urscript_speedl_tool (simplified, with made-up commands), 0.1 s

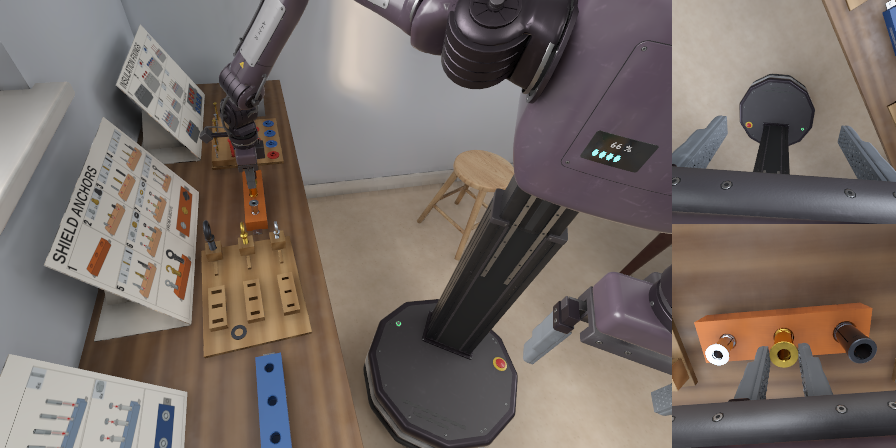R -199 641 724, 0 100 0, -22 0 98, 28. L 276 345 120, 0 100 0, -92 0 39, 110. Base. Camera 730, 4 75 67, 100 -5 0

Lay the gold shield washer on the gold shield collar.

right: speedl(in_tool([0.001, 0.000, 0.011, 0.00, 0.00, 0.00]), a=5)
right: rq_move(252)
left: speedl(in_tool([0.000, 0.000, 0.000, 0.00, 0.00, 0.00]), a=5)
left: rq_move(0)
set_base([0.000, 0.000, 0.00])
